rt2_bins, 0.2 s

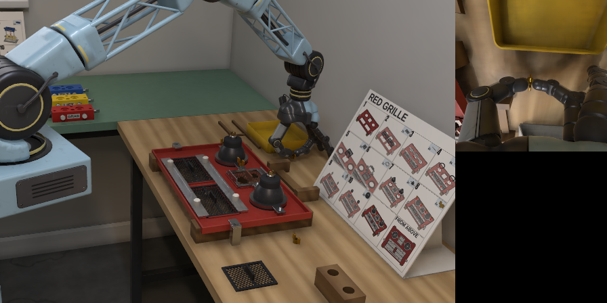R 894 33 -14, -1 -1 -100, 96 -29 -1, 7, tips 0 -17 158, 30 110 167, 0 12 160, -30 111 167. Camera -332 -1118 728, 59 70 -41, 78 -62 6

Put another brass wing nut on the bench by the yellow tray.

0 128 128 122 128 128 128 255 128 128 128 128 128 128 128 128 128 128 128 128
